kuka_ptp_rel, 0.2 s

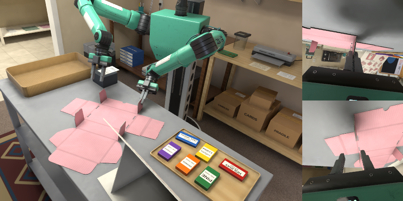R joints 120 42 -124 111 -95 58 -119, 616 -199 966, 40 6 -91, -15 99 0, 43. L joints 103 7 -129 121 33 -92 137, 554 38 870, 87 13 -48, -15 99 0, 2. Torso joints 562. Base. Camera 1412 532 1528, -75 -38 -55, -49 87 6

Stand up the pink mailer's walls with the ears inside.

R: PTP_REL {A1 0.55, A2 0.17, A3 -0.06, A4 0.87, A5 -1.45, A6 0.10, A7 1.70}
L: PTP_REL {A1 1.49, A2 2.47, A3 2.57, A4 0.13, A5 4.48, A6 4.13, A7 -3.77}
L: GRIP(0.1)
